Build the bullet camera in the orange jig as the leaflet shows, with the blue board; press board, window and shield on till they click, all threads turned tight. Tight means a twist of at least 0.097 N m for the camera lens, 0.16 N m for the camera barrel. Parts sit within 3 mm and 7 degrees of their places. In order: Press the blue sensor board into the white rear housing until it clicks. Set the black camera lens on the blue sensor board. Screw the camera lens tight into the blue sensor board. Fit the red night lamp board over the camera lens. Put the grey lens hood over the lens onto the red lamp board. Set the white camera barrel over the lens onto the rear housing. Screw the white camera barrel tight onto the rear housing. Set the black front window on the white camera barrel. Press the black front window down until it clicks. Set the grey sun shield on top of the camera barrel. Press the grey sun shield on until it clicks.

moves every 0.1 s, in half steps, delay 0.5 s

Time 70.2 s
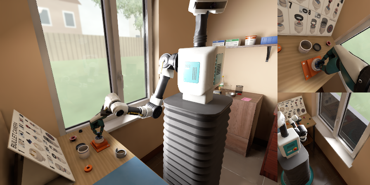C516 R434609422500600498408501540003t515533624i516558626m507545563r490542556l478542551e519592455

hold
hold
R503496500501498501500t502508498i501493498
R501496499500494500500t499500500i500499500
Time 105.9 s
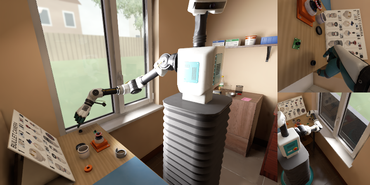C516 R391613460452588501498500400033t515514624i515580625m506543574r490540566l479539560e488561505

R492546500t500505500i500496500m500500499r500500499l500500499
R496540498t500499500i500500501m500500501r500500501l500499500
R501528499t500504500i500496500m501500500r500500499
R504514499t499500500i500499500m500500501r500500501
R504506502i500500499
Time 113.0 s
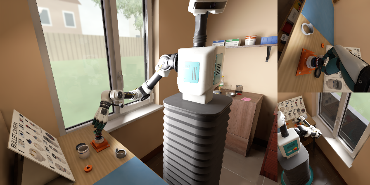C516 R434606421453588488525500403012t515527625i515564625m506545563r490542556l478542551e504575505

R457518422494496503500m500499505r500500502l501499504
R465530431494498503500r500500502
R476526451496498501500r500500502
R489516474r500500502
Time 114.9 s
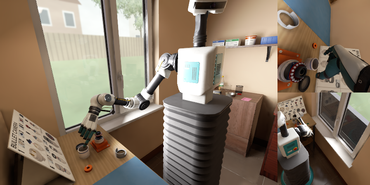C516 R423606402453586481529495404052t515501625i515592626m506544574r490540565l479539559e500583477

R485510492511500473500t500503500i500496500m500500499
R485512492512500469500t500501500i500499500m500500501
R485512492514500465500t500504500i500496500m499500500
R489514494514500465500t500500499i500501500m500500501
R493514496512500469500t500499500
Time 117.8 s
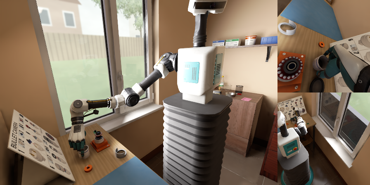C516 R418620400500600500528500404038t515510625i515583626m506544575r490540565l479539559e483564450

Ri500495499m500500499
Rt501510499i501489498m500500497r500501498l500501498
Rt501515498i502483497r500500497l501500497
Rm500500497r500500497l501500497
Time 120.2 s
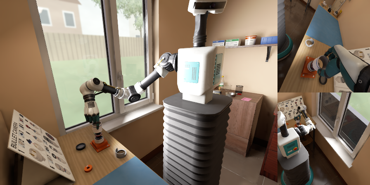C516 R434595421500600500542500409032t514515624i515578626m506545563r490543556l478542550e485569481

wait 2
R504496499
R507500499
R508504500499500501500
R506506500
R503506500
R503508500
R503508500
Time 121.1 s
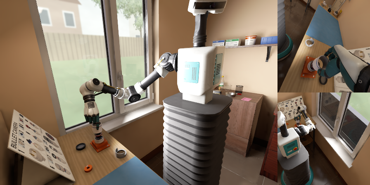C516 R434595421500600500542500409032t514515624i515578626m506545563r490543556l478542550e486569481

R503508500
R503506500
R503506500
R503506500
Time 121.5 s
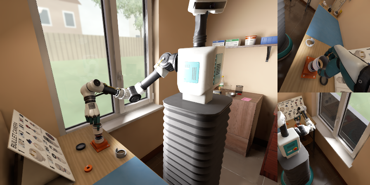C516 R434597421500600500542500409032t514515624i515578626m506545563r490543556l478542550e486570482

R503508500
R501508499
R501508499
R503506500
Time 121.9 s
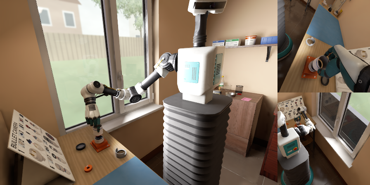C516 R434600421500600500542500409032t514515624i515578626m506545563r490543556l478542550e487570481

R503506500
R503506500
R503508500
R503508500
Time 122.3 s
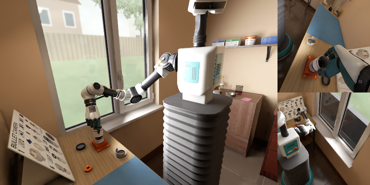C516 R434602421500600500542500409032t514515624i515578626m506545563r490543556l478542550e488571481

R503508500
R503506500
R503506500
R504506499
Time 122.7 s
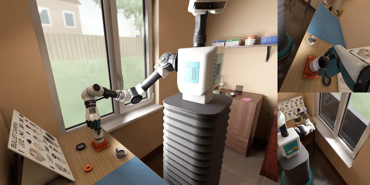C516 R434604421500600500542500409032t514515624i515578626m506545563r490543556l478542550e488572481

R504504499
R503500500
hold
hold
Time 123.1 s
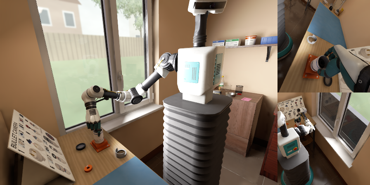C516 R434607421500600500542500409032t514515624i515578626m506545563r490543556l478542550e489572480

R503498500500522500500t502518497i502481496
R503498500500548500500t502519497
R503498500500574500500i502481496
R503498500500594500500
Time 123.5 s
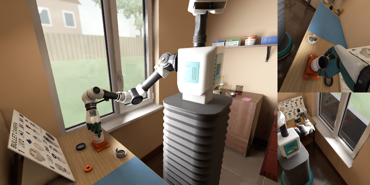C516 R434608421500600500542500409032t514514624i515578626m506545563r490543556l478542550e489573480

R503498500500604500500
R503498497499606501500
R503498497499606501500
R501498499499606501500
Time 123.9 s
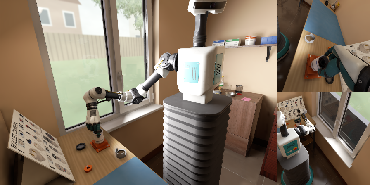C516 R434608421500600500521500402032t514514624i515577625m506545563r490543556l478542550e493574488

R501498499501606501500
R501498499501606501500
R501498499500608500500
R501498499501610499500
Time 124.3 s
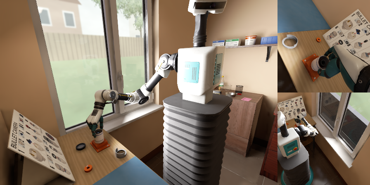C516 R434608421500600500450500413032t513514624i515577625m506545563r490543556l478542550e505582491

R501498499503612500500t504519497
R501498499503612500500
R501498499503602500500
R501498499503584500500
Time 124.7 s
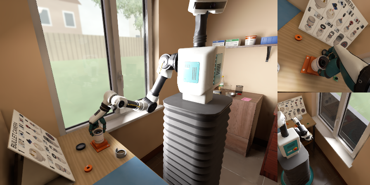C516 R434608421500600499404500471032t513514624i515577625m506545563r490543556l478542550e517592470

R501498499501554501500
R501496499500526500500
hold
hold
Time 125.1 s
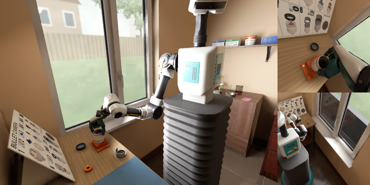C516 R434608421500600499412501548032t514514624i515577625m506545563r490543556l478542550e518589448

Rt502514498i501487498
R504496499501498501500t501504500i501496500
R504496499501494501500t500499500i500501500
R503496500500484500500t500497500i500503500
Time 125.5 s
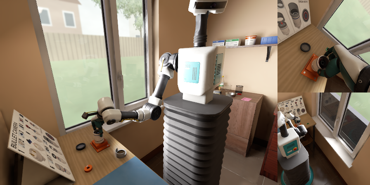C516 R433608421500600499432500574032t514514624i515577625m506545563r490543556l478542550e515587443

R503498500500464500500t500495500i500505500m500500501
R503498500500442500500i500505500m500499505r500499502l500499501
R503496500500420500500t501498500m500500506r500498506l501498505
R503496500500406500500t501500500i500501500m500500506r500499504l500498504
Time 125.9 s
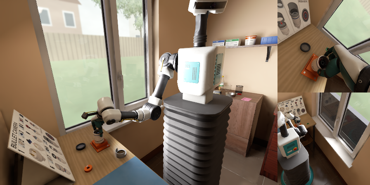C516 R434608421499600500430500571034t514513624i515579625m506545563r490543556l478542550e515587443

R503496500500400500500m500500506r500497504l501499506
R503496500500400500500r500498504
R501496499499398501500m500499503l501500504
R501496499499398501500l500500502
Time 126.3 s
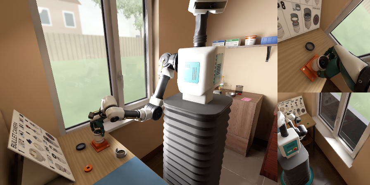C516 R434608421500600500405500532041t514509624i514584625m506544568r490541560l478540554e519591451

R503496497500398500500m500500501r500500502
R504496499499398499500r500501501
R504496499499398499500r500501501
R503498500499400499500
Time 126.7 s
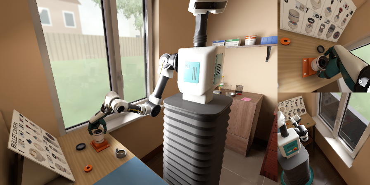C516 R433608421500600501405500470040t515509624i515584625m506544573r490539564l479539558e516591472

R501498499499400499500r500500501
R499496499499398499500
R500494497499398499500
R501494499500400497500
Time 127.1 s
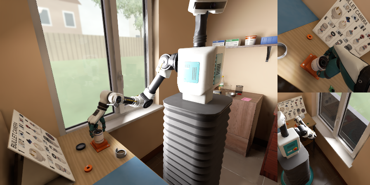C516 R434608421499600501458501409040t515509624i515584625m506544574r490540565l479539559e504581492

R504496499500414497500
R504496499500432500500
R503496500500462500500
R504494502501486499500
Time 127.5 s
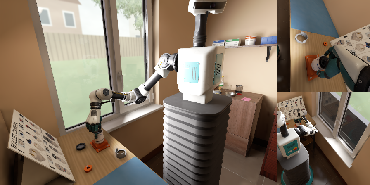C516 R434608421499600500521500402040t515509624i515584625m506544574r490540566l479539559e492574486

hold
R503496500
hold
Rt500505500i500495500
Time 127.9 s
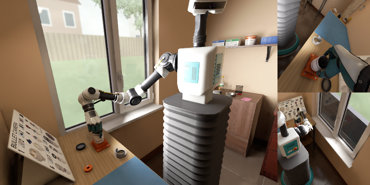C516 R434608421500600499564500424040t515509624i515584625m506544574r490540566l479539559e486571472

R501496501
R501496501500502500500i501495500
Rt500498500i501495500
R503496500501506501500t500502500
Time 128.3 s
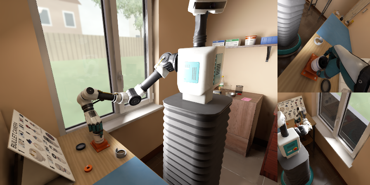C516 R434608421500600500565500424040t515509624i515584625m506544574r490540566l479539559e486571471

R503496500501510501500t501511499i501490499m500500498r500501498l500500498
R503498500499522501500t501518498i501484497m500500497r500500497
R503496500499538501500t501518498i501482497m500500497r500500497l501500497
R501496501500562500500t501519497i501480496m500500497r500500497
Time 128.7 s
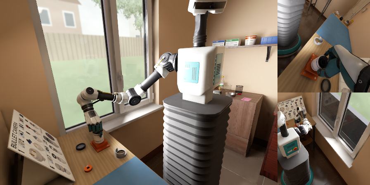C516 R434608421500600500564499423034t515512624i515579625m506544574r490540566l479539559e486571471

R501498501500584500500i502480496m500500497r500500497l501501498
R501498501499598501500m500500497r500500497l500500498
R503498500499602501500m500500497r500500497l500500498
R501498499499604501500
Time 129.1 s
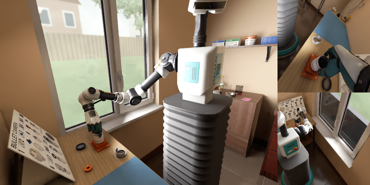C516 R434608421500600500546500411031t515514624i515577625m506544571r490540563l479539557e488572476

R501498499499604501500m500500497r500501497l500501498
R501498499500604500500
R501498499500604500500m500500497l500501498
R501498499501604501500m500501498r499501499
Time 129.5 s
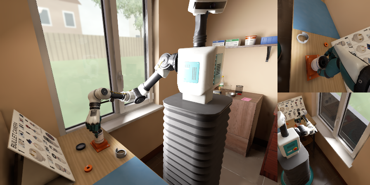C516 R434608421500600500488500401031t515515624i515577625m506544568r490540560l479540554e496576492

R501498499501604501500
R503498500501606501500
R503498500503606500500t502519497m500501499r500501499l500501499
R503498500503604500500
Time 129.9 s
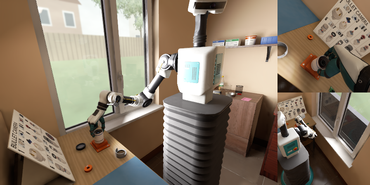C516 R433608421501600499424500435031t515514624i515577625m507544565r491541557l479541552e509586486

R501498499503604500500
R501498499503596500500
R503498497501580499500
R504498499501554499500
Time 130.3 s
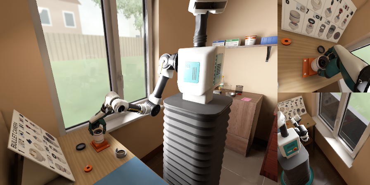C516 R433608422500600499401500514032t515514624i515577625m506545563r490542556l478542551e519592462

R503496500503526500500
hold
R503496500500502500500
hold
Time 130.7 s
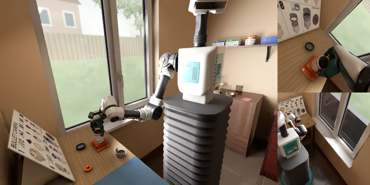C516 R433608422500600499424500565032t514514624i515577625m506546562r490542556l478542551e516588446

R501496499500500500500
Rt502515498i501486498
Rt501505500i501495500
R503496500500498500500t500499500i500501500
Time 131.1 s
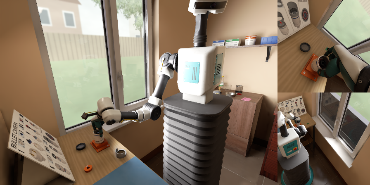C516 R434608422500600500432500574032t514514624i515577625m506546562r490542556l478542551e515587443

R503496500500492500500t500497500i500503500
R503496500500484500500t500495500i500504500
R503496500500464500500i500506500m500499505r500500503l500498504
R503498500500442500500t501499500i500504500m500499506r500499504l500499503
R503498500501422501500m500500506r500498507l501498506
R503496500501408501500m500500506r500500504l500500503
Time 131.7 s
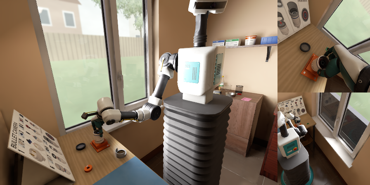C516 R433608422500600500431500572036t514512624i515579625m506546562r490542556l478542551e515587444

R503496500499400501500m500499505r500500504l500500503
R501496499499398501500m500499504r500500502l500500502
R503496497500398500500r500500502
R503496497500398500500r500500502
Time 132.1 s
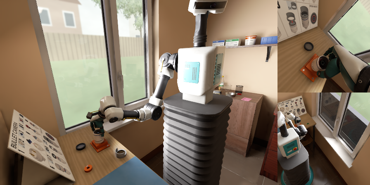C516 R433608421500600500409500541041t515509624i515584625m506545568r490541560l478540555e519591451

R503496497499398499500r500499501l501500501
R504496499499398499500r500499501
R503496500499398499500
R501498499499398499500l500499501
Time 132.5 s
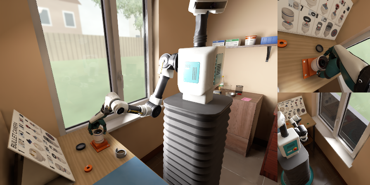C516 R433608421500600501405500470040t515509624i515584625m506544574r490541564l478540558e516591472

R501496499499398499500
R501496499499400499500
R501496499499400499500
R501496499500402497500
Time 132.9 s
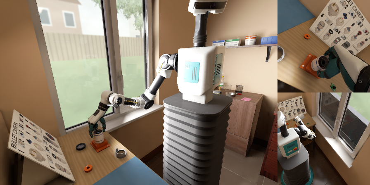C516 R434608421499600501442500418040t515509624i515584625m506544574r490540566l479540559e504581491

R501494499500414497500
R503494497501432499500
R504496499500460500500
hold
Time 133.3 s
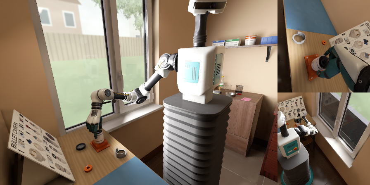C516 R434609421499600500521501402040t515509624i515584625m506544574r490540566l479539560e492574486

hold
hold
hold
R503496500t500505500i500495500
